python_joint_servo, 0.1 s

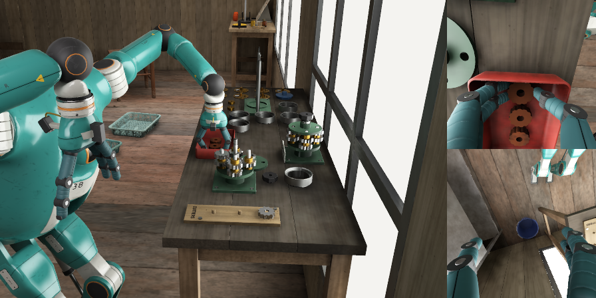R joints 123 98 -67 120 118 -103 -35, 387 -299 247, 1 1 -100, 0 100 1, 126, tips 0 -75 146, 12 74 147, -12 74 147. L joints 116 113 -107 127 -88 68 -128, 362 412 22, 0 1 -100, -96 -28 0, 36, tips 0 27 145, 12 -26 146, -12 -26 146. Torso joints 388. Base. Camera 841 -865 633, -30 86 -41, 94 33 1
right.servo_j([2.155, 1.716, -1.162, 2.102, 2.067, -1.804, -0.614])
right.gripper.move(0.126)
right.move_thumb(0.000, -0.075, 0.146)
right.move_index(0.012, 0.074, 0.147)
right.move_middle(-0.012, 0.074, 0.147)
left.servo_j([2.024, 1.978, -1.875, 2.217, -1.528, 1.186, -2.240])
left.gripper.move(0.036)
left.move_thumb(0.000, 0.027, 0.145)
left.move_index(0.012, -0.026, 0.146)
left.move_middle(-0.012, -0.026, 0.146)
torso.move(0.388)
base.move(0.000, 0.000, 0.000)

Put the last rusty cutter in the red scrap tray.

left.servo_j([2.026, 1.979, -1.874, 2.218, -1.527, 1.188, -2.239])
left.gripper.move(0.040)
left.move_thumb(0.000, 0.030, 0.145)
left.move_index(0.012, -0.029, 0.146)
left.move_middle(-0.012, -0.029, 0.146)
